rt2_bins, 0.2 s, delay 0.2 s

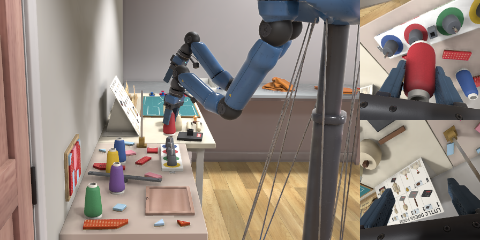R 642 -301 324, 48 -4 -88, 7 100 0, 94. L 559 -61 170, 24 -5 -97, 19 98 0, 50. Base. Camera -121 1815 646, 31 -92 -23, -95 -32 2

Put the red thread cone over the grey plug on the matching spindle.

0 128 128 128 128 128 128 0 128 127 128 128 128 128 146 128 128 128
